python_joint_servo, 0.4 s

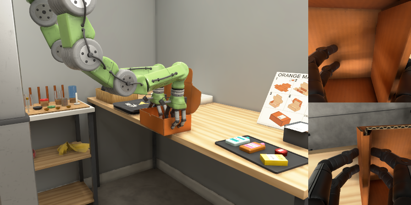R joints -8 7 35 57 145 121 60, 545 -109 861, 1 11 -99, 6 99 11, 16, tips 18 -6 144, 18 26 145, -18 26 145, -18 -6 145. L joints -15 22 25 45 33 -113 -42, 581 88 841, 1 8 -100, 5 100 8, 80, tips 18 48 147, 18 -48 146, -18 -48 147, -18 49 147. Torso joints 777. Base. Camera -162 -1004 1211, 54 82 -21, 83 -55 -1
right.servo_j([-0.131, 0.120, 0.615, 1.001, 2.523, 2.120, 1.048])
right.gripper.move(0.016)
right.move_thumb(0.018, -0.006, 0.144)
right.move_index(0.018, 0.026, 0.145)
right.move_middle(-0.018, 0.026, 0.145)
right.move_ring(-0.018, -0.006, 0.145)
left.servo_j([-0.254, 0.377, 0.439, 0.788, 0.568, -1.973, -0.727])
left.gripper.move(0.080)
left.move_thumb(0.018, 0.048, 0.147)
left.move_index(0.018, -0.048, 0.146)
left.move_middle(-0.018, -0.048, 0.147)
left.move_ring(-0.018, 0.049, 0.147)
torso.move(0.777)
base.move(0.000, 0.000, 0.000)

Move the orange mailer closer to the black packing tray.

right.servo_j([-0.133, 0.125, 0.615, 0.999, 2.524, 2.122, 1.048])
right.gripper.move(0.000)
right.move_thumb(0.018, 0.016, 0.131)
right.move_index(0.018, -0.003, 0.133)
right.move_middle(-0.018, -0.003, 0.133)
right.move_ring(-0.018, 0.029, 0.121)
left.servo_j([-0.264, 0.391, 0.413, 0.769, 0.536, -1.949, -0.727])
left.gripper.move(0.077)
left.move_thumb(0.019, 0.047, 0.147)
left.move_index(0.018, -0.046, 0.148)
left.move_middle(-0.018, -0.049, 0.147)
left.move_ring(-0.018, 0.045, 0.147)
base.move(0.000, 0.000, 0.001)
